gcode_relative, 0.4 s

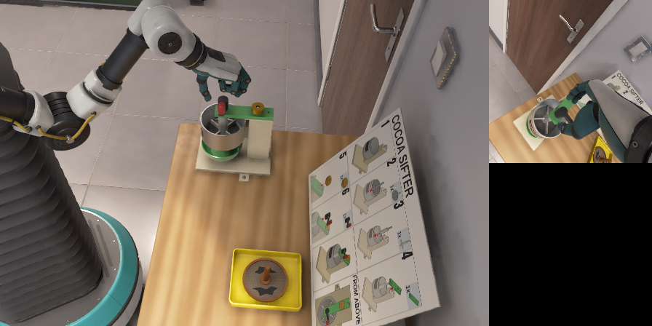R 551 -212 223, 4 -1 -100, 99 -13 4, 50, tips 15 14 124, 24 80 126, 6 79 125, -10 41 61, -22 40 55. Base. Camera 244 -880 924, 30 53 -79, 90 -44 4

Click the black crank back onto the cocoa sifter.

G91 G1 X-0.1 Y-0.4 Z47.9 A0.0 B0.0 C0.0 S50.4
M100 (middle) 0.9 -0.1 0.1
M100 (ring) 0.1 -1.0 2.4
M100 (little) -0.1 0.5 1.8
